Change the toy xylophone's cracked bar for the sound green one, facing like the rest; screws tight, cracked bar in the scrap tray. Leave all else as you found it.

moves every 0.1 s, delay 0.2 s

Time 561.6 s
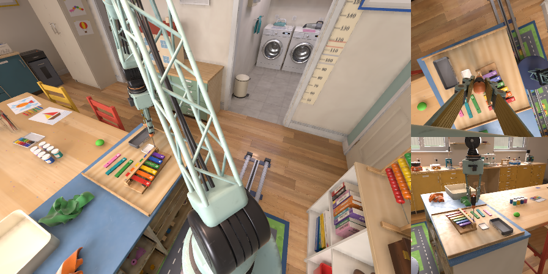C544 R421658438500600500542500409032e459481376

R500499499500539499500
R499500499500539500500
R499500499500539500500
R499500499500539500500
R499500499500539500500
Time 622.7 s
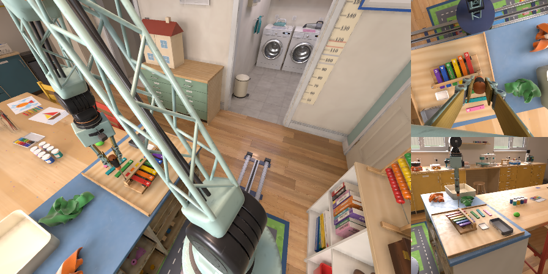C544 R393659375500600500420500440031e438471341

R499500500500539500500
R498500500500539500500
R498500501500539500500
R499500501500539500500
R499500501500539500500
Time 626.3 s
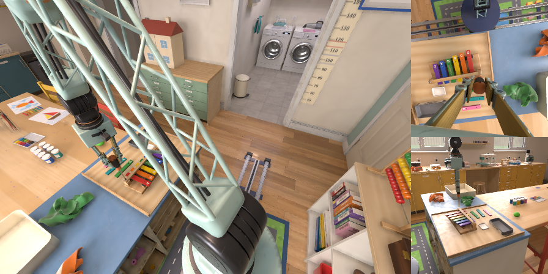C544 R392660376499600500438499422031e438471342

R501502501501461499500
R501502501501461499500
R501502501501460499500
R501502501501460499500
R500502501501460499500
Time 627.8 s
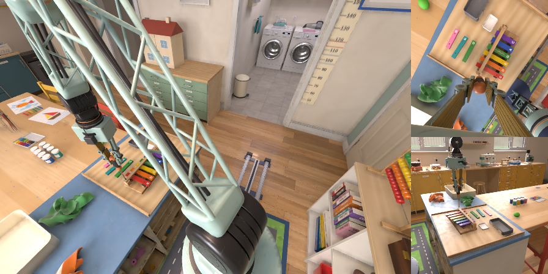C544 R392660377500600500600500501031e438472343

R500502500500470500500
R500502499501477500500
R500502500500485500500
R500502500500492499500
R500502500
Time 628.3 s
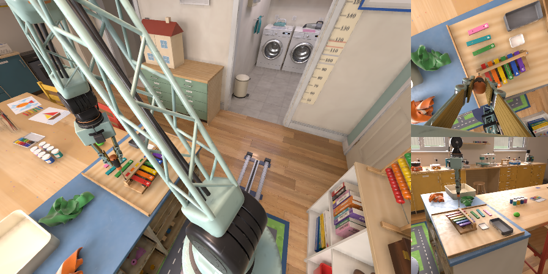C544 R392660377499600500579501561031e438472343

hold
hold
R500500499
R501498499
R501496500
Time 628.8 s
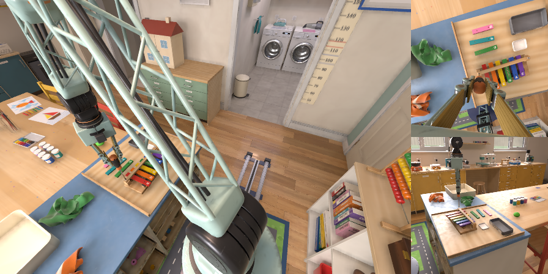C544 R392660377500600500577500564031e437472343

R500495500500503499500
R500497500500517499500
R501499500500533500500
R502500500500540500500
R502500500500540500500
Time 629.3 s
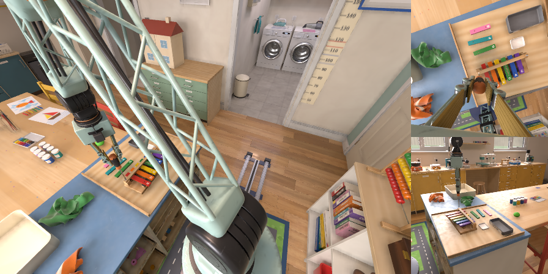C544 R392658377500600500583500555031e438471342

R502500500500540500500
R502499499500539500500
R501499499500539500500
R501500499500539500500
R501500499500539500500
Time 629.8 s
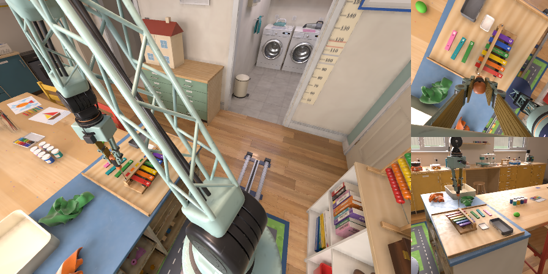C544 R393658377500600500598500482031e439471342

R501500499500539500500
R501500498500539500500
R500500498500539500500
R500499498500539500500
R500499498499539500500
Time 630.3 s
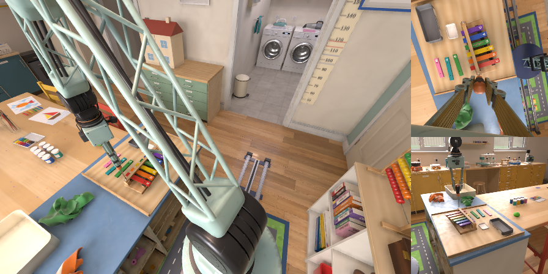C544 R394659376500600500559500420031e439470342

R500500498499538500500
R500500498500539500500
R499500498500539500500
R499499499500539500500
R499500499500539500500
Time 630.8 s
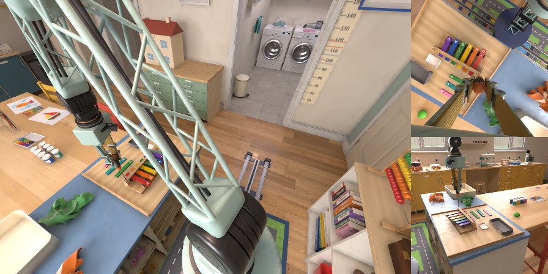C544 R394658375500600500489500401031e439470341

R499500499500538500500
R498500499500538500500
R498500500499539500500
R498500500500539500500
R498500500500539500500
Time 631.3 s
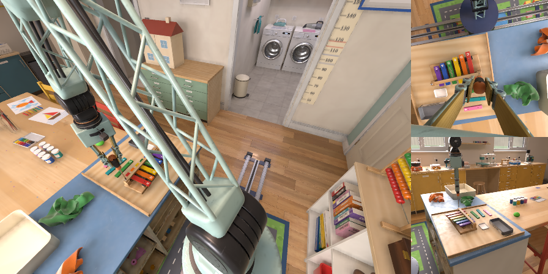C544 R393658375500600500424500435031e438470341

R498499500500539500500
R498500501500539500500
R499500501500539501500
R499500501500539501500
R499499501500539500500
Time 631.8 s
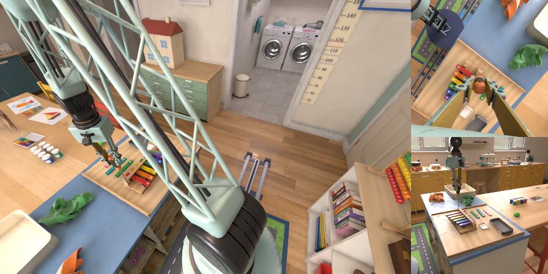C544 R392658375500600500400500504031e438471341

R498499501500539500500
R499500501500536500500
R500500501500531500500
R500500501500523500500
R500500501500515500500
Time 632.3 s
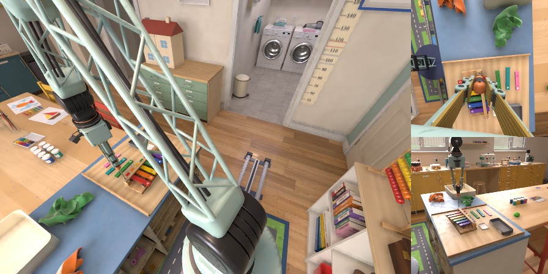C544 R391658376500600500433500574031e438471341

R500500501500508500500
hold
hold
R499501500500500500500
R498502500
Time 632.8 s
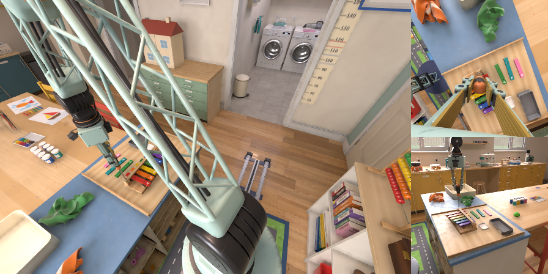C544 R391658376500600500449500586031e438471341

R499504500
R500505500500498500500
R500504500500483500500
R500502498500467500500
R501502498500461500500
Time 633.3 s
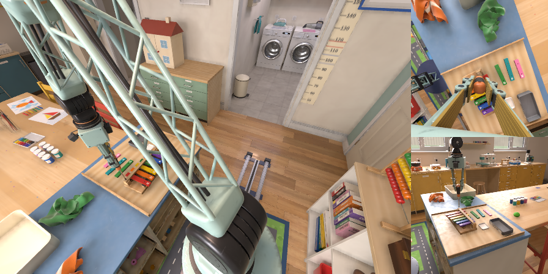C544 R391660376500600500440500580031e436472342

R501502498500460501500
R501502499500460500500
R501502500500461500500
R501502500500461500500
R502502500500461500500
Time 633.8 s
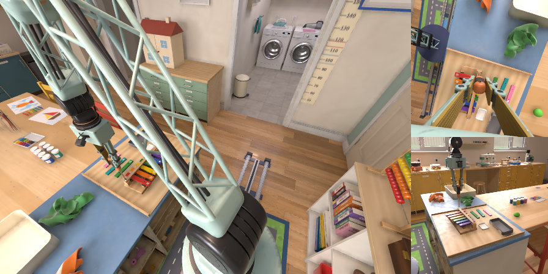C544 R391660375500600500403500525031e437472341

R502502500500461500500
R501502500501460500500
R501502500500460500500
R501502500500460500500
R501502501500461500500
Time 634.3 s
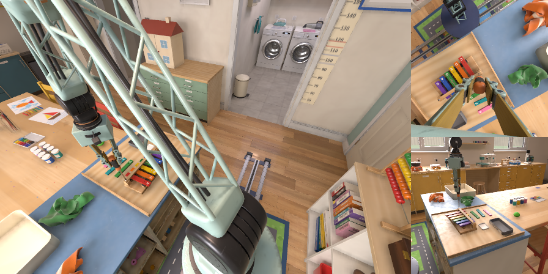C544 R392660375500600500412500452031e437471342

R501502501500461500500
R501502501500461500500
R501502501500460500500
R501502501500460500500
R501502501500460500500
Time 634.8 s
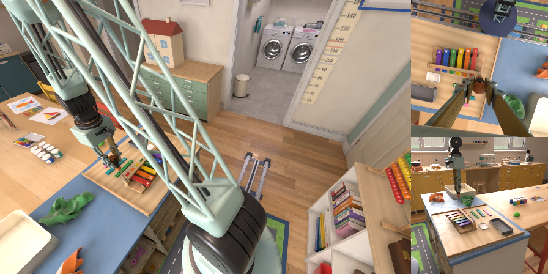C544 R393660376500600500468500405031e437471342

R501502501500461500500
R500502501500461500500
R500502501500461500500
R500502501500461500500
R500502501500460500500
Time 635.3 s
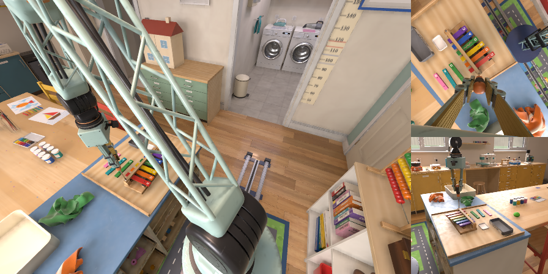C544 R393660376500600500541500409031e438471342

R499502501500460500500
R499502501500460500500
R500502500501461500500
R500502500501461500500
R499502500500460500500
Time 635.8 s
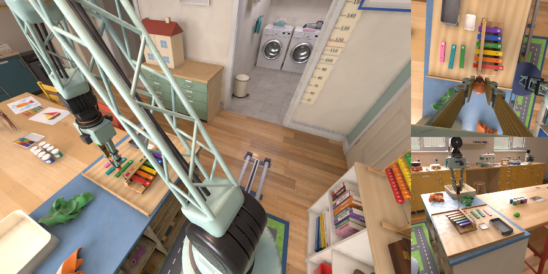C544 R393660377500600500595500469031e438472343

R498502501500460499500
R499502501500461499500
R500502500501463500500
R500502500501468500500
R499502500500476500500
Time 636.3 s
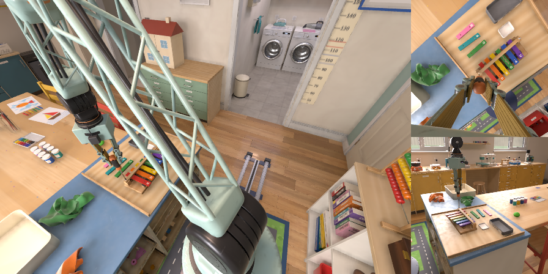C544 R392660377500600500594500535031e437472343

R499502500500484499500
R500502500500491500500
R501502499501496500500
hold
hold
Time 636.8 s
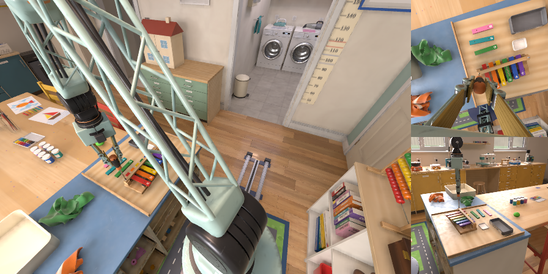C544 R392660377499600500577501564031e437472343

R500502500
R500501500
R500499500
R500497500
R500495500
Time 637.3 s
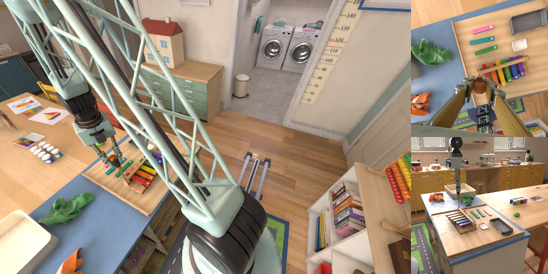C544 R392660377500600500576500564031e438472342

R500496500500507500500
R501498500500523500500
R502500500500536500500
R502500500500539500500
R501500500500538500500
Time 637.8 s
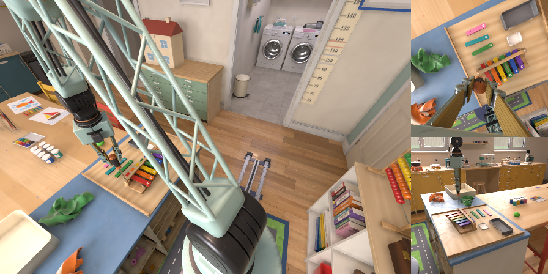C544 R392658377500600500593500538031e438471342

R501499499500539500500
R501499499500539500500
R501500499500538500500
R501500499500539500500
R501500499500539500500
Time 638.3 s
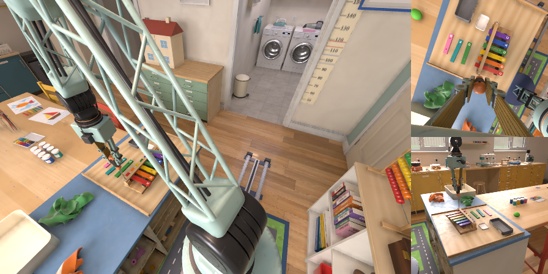C544 R393658377500600500594500465031e439471342

R501499499500538500500
R500500499499539500500
R500500498499539500500
R500500499500539500500
R500499499500539500500
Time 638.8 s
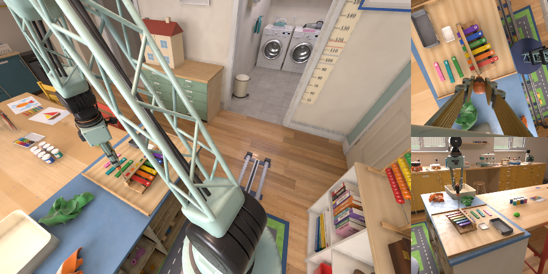C544 R393658376500600500544500410031e439470341

R500499499500538500500
R499500498500538500500
R499500498500539500500
R499500499500539500500
R499500499500539500500
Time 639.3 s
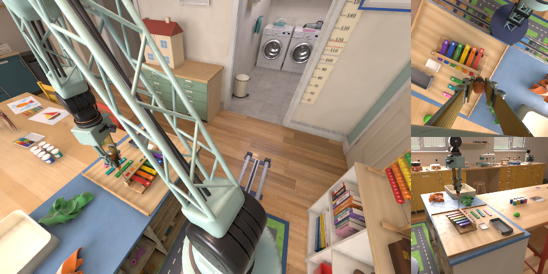C544 R393658375500600500479500402031e439470341

R499500499499539500500
R499500500500539500500
R499500500500539500500
R498500500500539500500
R498499500500539500500
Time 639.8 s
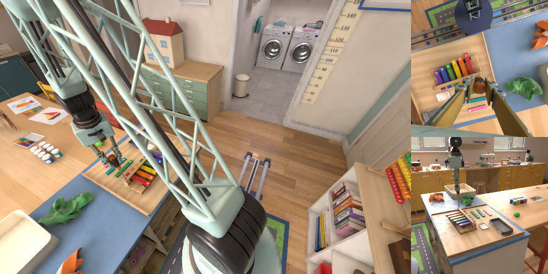C544 R392658375500600500414500450031e438471341

R498499500500539501500
R499500500500539501500
R499500501500539500500
R499500501500539500500
R499500501500539500500
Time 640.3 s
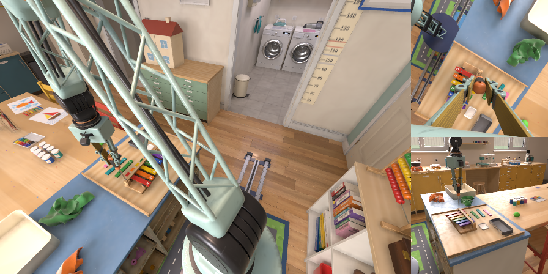C544 R392658375500600500403500523031e438471341

R499500501500539500500
R499500501500535500500
R500500501500529500500
R500499501500521500500
R500499501500513500500
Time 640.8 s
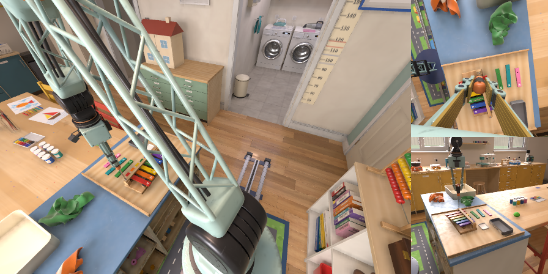C544 R391658376500600500435500576031e438471341

R500500500500507500500
hold
hold
hold
R500501500
R499502500
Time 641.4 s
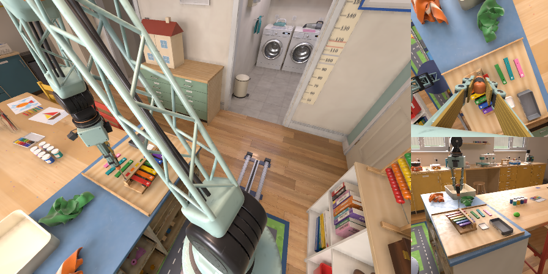C544 R391658376500600500450500586031e438471341

R499504500
R500505500500498500500
R500504499500483500500
R501502498500467500500
R501502498500460500500
